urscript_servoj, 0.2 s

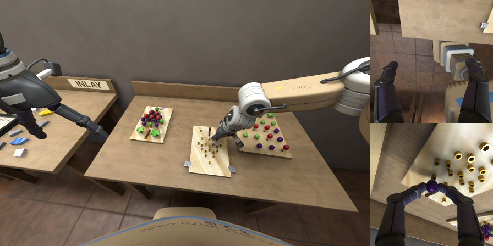R joints 98 21 -115 103 -60 -19 50, 454 -169 59, 36 5 -93, -46 88 -13, 16, tips 0 -16 145, 0 17 146. L joints 155 40 -116 128 -76 48 -97, 274 271 320, 0 0 -100, 0 -100 0, 126, tips 0 75 146, 0 -74 147. Torso joints 541. Base. Camera 98 0 558, 66 0 -75, -1 -100 0
servoj([1.7063, 0.3706, -2.0046, 1.7955, -1.0556, -0.3278, 0.8810]) # right
rq_move(222) # right
set_thumb([0.000, -0.016, 0.145]) # right
set_index([0.000, 0.017, 0.146]) # right
servoj([2.6999, 0.6960, -2.0181, 2.2292, -1.3259, 0.8419, -1.6968]) # left
rq_move(0) # left
set_thumb([0.000, 0.075, 0.146]) # left
set_index([0.000, -0.074, 0.147]) # left
set_torso([0.541])
set_base([0.000, 0.000, 0.0000])

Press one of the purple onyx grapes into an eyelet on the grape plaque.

servoj([1.6998, 0.3701, -2.0069, 1.7968, -1.0513, -0.3367, 0.8805]) # right
rq_move(252) # right
set_thumb([0.000, 0.006, 0.135]) # right
set_index([0.000, -0.016, 0.128]) # right
set_base([0.000, 0.000, 0.0004])
